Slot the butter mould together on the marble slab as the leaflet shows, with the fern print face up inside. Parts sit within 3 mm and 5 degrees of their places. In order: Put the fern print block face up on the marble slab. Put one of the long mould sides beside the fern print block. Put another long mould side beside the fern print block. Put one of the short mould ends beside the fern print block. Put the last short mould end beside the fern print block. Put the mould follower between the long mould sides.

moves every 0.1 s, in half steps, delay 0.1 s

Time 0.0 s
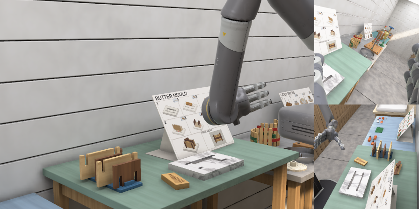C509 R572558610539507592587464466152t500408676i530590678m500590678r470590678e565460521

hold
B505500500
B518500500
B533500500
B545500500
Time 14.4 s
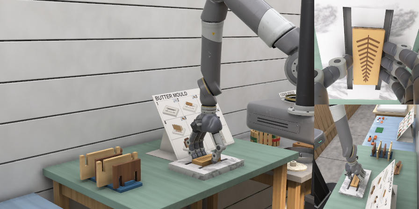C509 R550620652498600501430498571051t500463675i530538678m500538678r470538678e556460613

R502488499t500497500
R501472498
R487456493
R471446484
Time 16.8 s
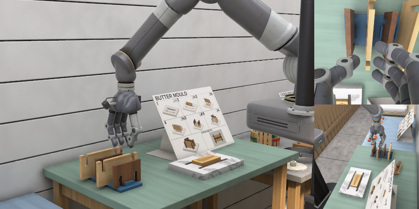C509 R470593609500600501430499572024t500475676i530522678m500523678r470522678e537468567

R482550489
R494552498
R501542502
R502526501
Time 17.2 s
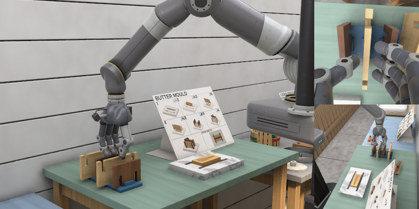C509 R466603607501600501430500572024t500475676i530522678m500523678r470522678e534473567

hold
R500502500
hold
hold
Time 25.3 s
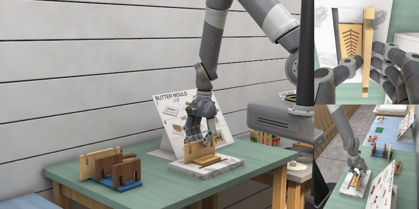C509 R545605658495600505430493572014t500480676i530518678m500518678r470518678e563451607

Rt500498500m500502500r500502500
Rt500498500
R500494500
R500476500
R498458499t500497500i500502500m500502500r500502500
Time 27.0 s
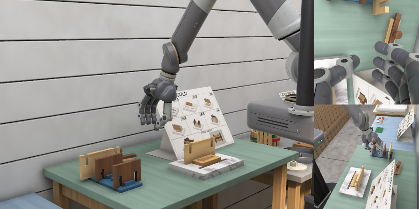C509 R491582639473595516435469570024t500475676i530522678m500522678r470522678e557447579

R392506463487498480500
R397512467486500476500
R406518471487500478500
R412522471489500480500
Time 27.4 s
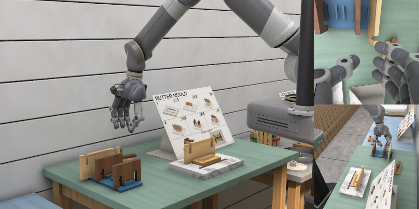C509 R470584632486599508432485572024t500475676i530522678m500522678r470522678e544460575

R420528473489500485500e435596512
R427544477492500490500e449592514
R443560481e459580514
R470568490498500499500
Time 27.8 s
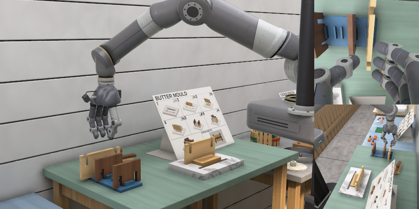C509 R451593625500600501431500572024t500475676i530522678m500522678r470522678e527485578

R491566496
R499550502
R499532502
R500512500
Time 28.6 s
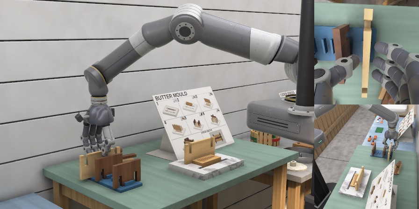C509 R449606625500600500431500572024t500475676i530522678m500522678r470522678e525492580

hold
Rt500505500i500495500m500495500r500495500
Rt500505500i500495500m500495500r500495500
Rt500505500i500495500m500495500r500495500
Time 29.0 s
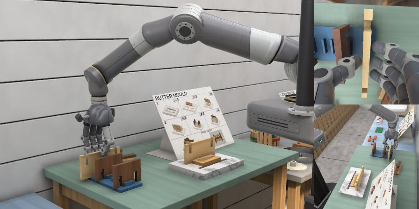C509 R449606625500600500431500572013t500480676i530517678m500517678r470517678e525492580

Rt500505500i500495500m500495500r500495500
Rt500499500i500494500m500495500r500498500
Rt500509496i500495498m500496498r500496498
Rt500520490i500490495m500491495r500490495
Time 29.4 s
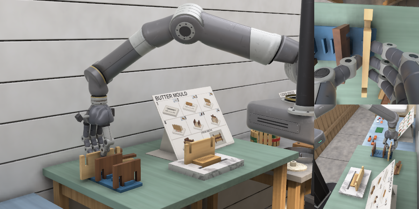C509 R449606625500600500431500572008t500481676i530512679m500513679r470514678e525492580

Rt500531484i500487493m500486493r500485493
Rt500530484i500486493m500485493r500485493
Rm500485494
Rt500528485
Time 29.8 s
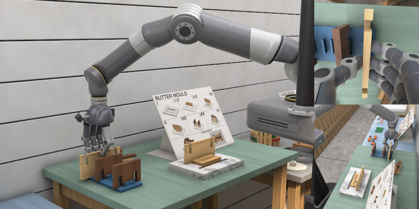C509 R449606625500600500431500572006t500484675i530513678m500513677r470513677e525492580

Ri500485494
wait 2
R500482500
R502460501
R508430500
R518408503501500502500
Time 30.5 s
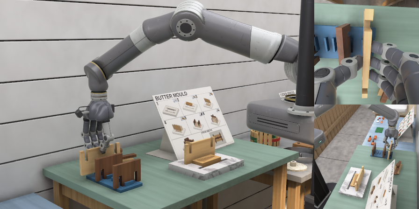C509 R449598625500600500431500572006t500484675i530513678m500513678r470513677e527487579

R537400508504500507500
R560406514508500510500
R575424515509500515500e571394467
R583442515510500519500
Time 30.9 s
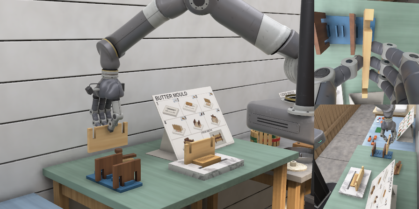C509 R461579627491599505431490572005t500484675i530513678m500513678r470513677e539465574

R591458517511500521500
R600466520513500522500
R610474522512500518500
R614484522509500513500
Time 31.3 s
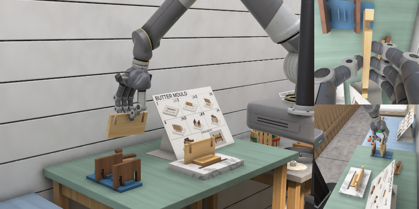C509 R482571631474596514434472570005t500484675i530513678m500513678r470513677e561445572

R614494523504500507500
R613500525
R613506527498500493500
R611512525494500484500e530488510
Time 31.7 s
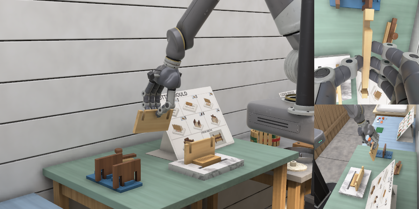C509 R504570636471594516435469570005t500484675i530513678m500513678r470513677e575437576

R607518526490502477500
R605524525487502472500
R604532527486500467500
R603538527486500465500
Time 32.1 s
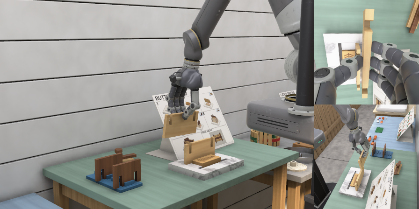C509 R528575641487599508432485572005t500484675i530513678m500513678r470513677e579435580

R599548526487502470500
R593558524490502477500
R577564520494500484500
R553564512496500491500e456532534
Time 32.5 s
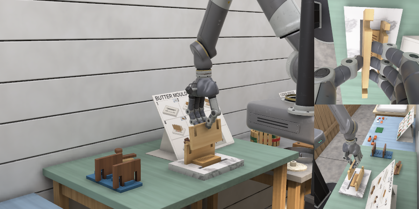C509 R549586646506600499431505572005t500484675i530513678m500513678r470513677e571440587

R530556506499500496500
R512542503
R504524501
hold
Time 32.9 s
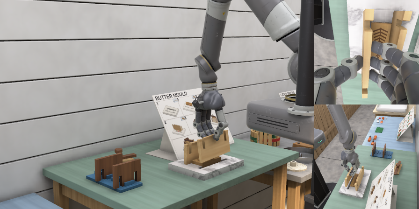C509 R555598647509600498431507572005t500484675i530513678m500513678r470513677e562447594

R500500500t500527486i500484493m500484493
hold
R500500500
R500502500
R500506500502500501500
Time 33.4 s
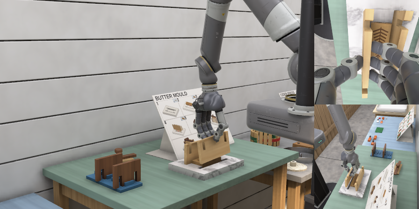C509 R555598647509600498431507572005t500484675i530513678m500513678r470513677e562447595

R500510500501500502500
R501510498501500502500
R502510501501500502500
R500510500
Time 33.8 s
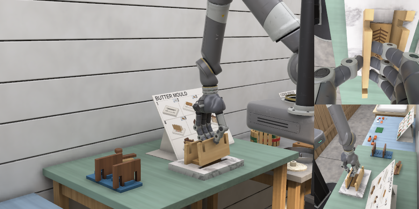C509 R555600647507600500431505572005t500484675i530513678m500513678r470513677e562448596

R500510500
R498508501
R495504503
R495502503502500501500
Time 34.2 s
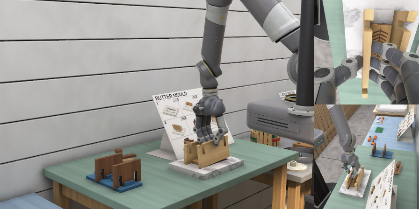C509 R554602647507600500431505572005t500484675i530513678m500513678r470513677e561449597

R496502501503500503500
R499502498505500505500
R503500495507500506500
R504500491507500506500
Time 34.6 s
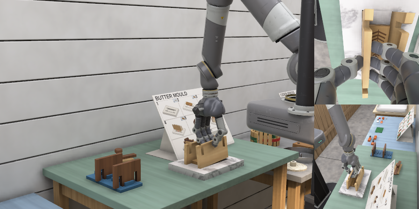C509 R554603647504600503431501572005t500484675i530513678m500513678r470513678e562448597

R505502489505500505500
R506504491504500507500
R508504492504500507500
R506502491502500507500
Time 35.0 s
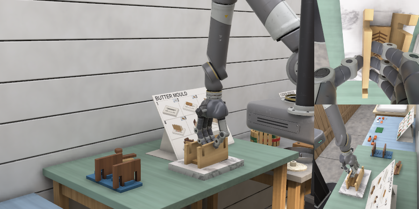C509 R555604645499600507431494572005t500484675i530513678m500513678r470513678e567445599

R505504497498500506500
R503506503497500505500
R502506507
R502504507497498503500
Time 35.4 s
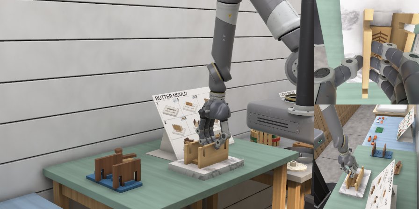C509 R556605645496600506431492572005t500484675i530513678m500513678r470513677e570445604

hold
R501500502498500501500
hold
hold
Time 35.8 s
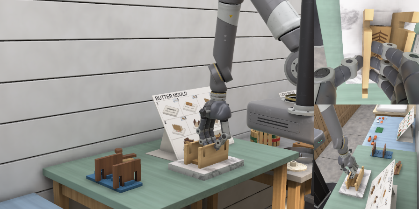C509 R556605646494600505431493572005t500484675i530513678m500513678r470513677e572445606

R500500500t500518492i500489495m500489495r500490496
Rt500504498i500497499m500497499r500498499
Rt500499500i500501500m500501500r500501500
Rt500498500i500502500m500502500r500502500
Rt500497500i500503500m500503500r500503500
Rt500497500i500503500m500503500r500503500
Rt500497500i500503500m500503500
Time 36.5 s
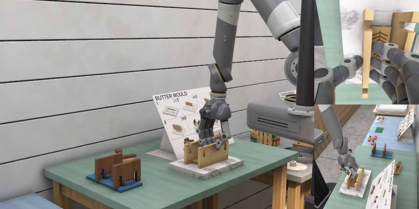C509 R556605646494600505431493572013t500480675i530516678m500517678r470517678e572445606

Rt500499500i500504500m500503500r500503500
Rt500499500m500503500
Rt500499501
R500494500t500498501
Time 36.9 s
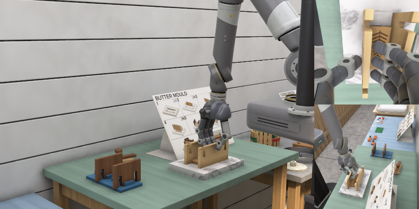C509 R556605646494600505431493572018t500479675i530520678m500520678r470520678e572445606

R500476500r500501500
R499452498500498500500t500494500i500506500m500506500r500506500
R493422494502494501500t500486500i500514500m500514500r500514500
R484404490503486503500t500478500i500522500m500521500r500522500
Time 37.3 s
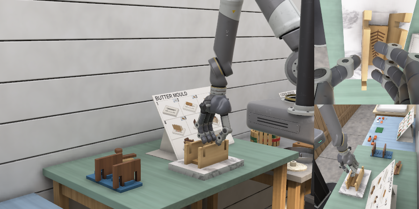C509 R556598645494600505430492571024t500475676i530523678m500523678r470523678e574442601

R467406477507470506500t500473500i500525500m500525500r500526500
R447420465510458511500t500471500i500527500m500527500r500527500
R425440454511450513500t500471500i500528500m500528500r500528500
R411462444513446514500t500474500i500526500m500526500r500525500
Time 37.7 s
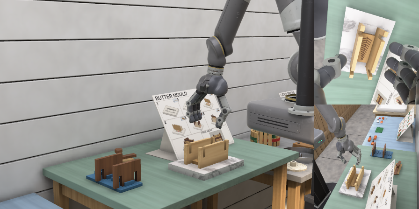C509 R544577638484598509413482546092t500442677i530557679m500557679r470557678e592431584

R405482438517446513500t500480499i500518499m500518499r500518499
R403498437520446511500t500487499
R401508437521444507500e461508482
R399516436522446502500m500502500r500502500e442516477
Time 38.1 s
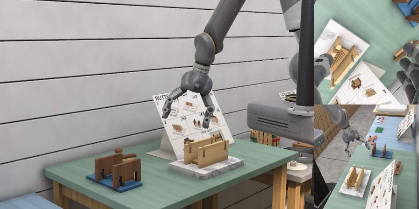C509 R522576625472595514404472503128t500423676i530575678m500574678r470575678e590431580

R397524436524446496500t500499500e428524467
R399530436523448492500
R403536437522448487500
R406538440523450483500
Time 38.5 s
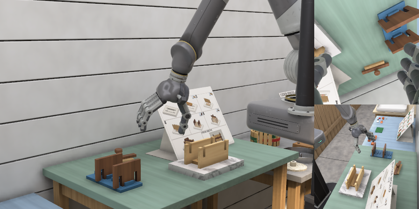C509 R500582612473594519410482461130t500422676i530575678m500576678r470576678e572438571

R407542443523452483500
R411544446520456487500
R423544453512468493500
R441540464507482498500
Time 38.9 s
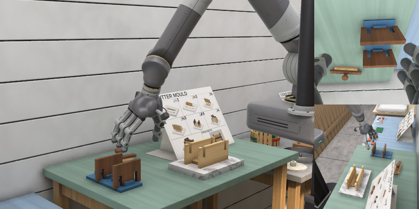C509 R481592600476594524426499433130t500422676i530575678m500576678r470576678e555450559

R464532478
R483522487500498500500
R495510497
R500502500499500502500
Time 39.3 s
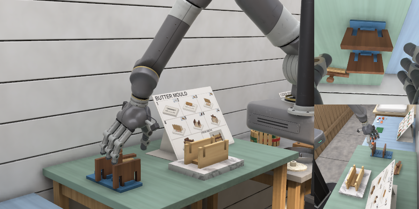C509 R475597597477594525428500431130t500422676i530575678m500576678r470576678e550455557

R502500501
hold
Ri500502500r500501500
Rt500497501i500511498m500503501r500509499
Rt500492501i500526494m500508501r500528493
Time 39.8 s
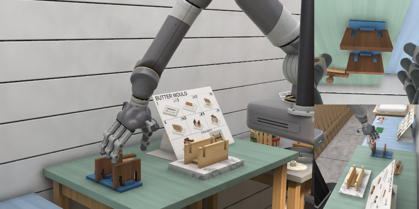C509 R476597597476594525428500431130t500422676i530575678m500576678r470576678e550455557

Rt500488500i500540485m500512500r500535488
Rt500492501i500537482m500511500r500532485
Rt500493499i500523485r500520488
Rt500496499i500510492m500502500r500512491
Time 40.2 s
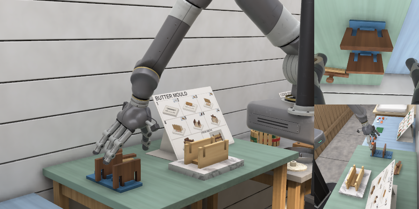C509 R476597597476594525428500431152t500411677i530618662m500590678r470614665e550455557

Rr500508494
hold
R500504500t500506500m500494500
R500516500t500512500m500488500
